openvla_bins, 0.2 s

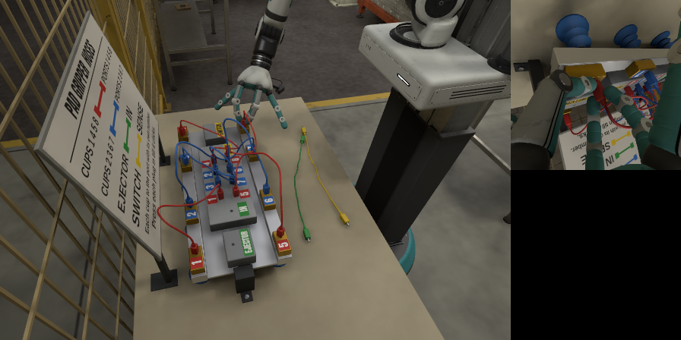R -28 -151 905, -27 95 12, -26 5 -97, 16, tips 0 -13 145, 111 -36 131, 13 12 147, -13 12 147, -111 -36 131. Base. Camera 668, 1 -69 -73

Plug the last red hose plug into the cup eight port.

128 128 128 128 128 128 47 128 124 128 129 127 127 130 131 128 126 131 128 127 128 127 128 128 128
